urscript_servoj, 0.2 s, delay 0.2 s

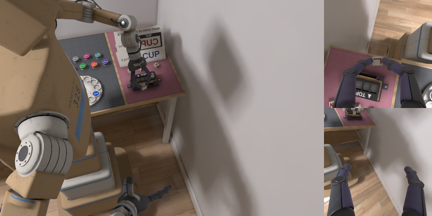R joints -53 48 48 141 -57 1 126, 254 -319 259, 55 53 -64, 82 -51 27, 126, tips 0 -74 146, 0 74 147. L joints 38 43 -51 95 -67 -16 133, 376 202 114, 13 -46 -88, -97 -26 0, 19, tips 0 17 145, 0 -19 145. Torso joints 643. Base. Camera 177 -552 1090, 21 51 -83, 95 -30 6
servoj([-0.9313, 0.8370, 0.8363, 2.4680, -0.9905, 0.0108, 2.1945]) # right
rq_move(0) # right
set_thumb([0.000, -0.074, 0.146]) # right
set_index([0.000, 0.074, 0.147]) # right
servoj([0.6675, 0.7526, -0.8886, 1.6502, -1.1724, -0.2796, 2.3255]) # left
rq_move(217) # left
set_thumb([0.000, 0.017, 0.145]) # left
set_index([0.000, -0.019, 0.145]) # left
set_torso([0.643])
set_base([0.000, 0.000, 0.0000])

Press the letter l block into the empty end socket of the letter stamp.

servoj([-0.9305, 0.8382, 0.8356, 2.4680, -0.9904, 0.0096, 2.1958]) # right
servoj([0.5460, 0.8471, -0.8033, 1.8518, -1.0986, -0.4272, 2.6453]) # left
rq_move(246) # left
set_thumb([0.000, -0.011, 0.129]) # left
set_index([0.000, 0.022, 0.120]) # left
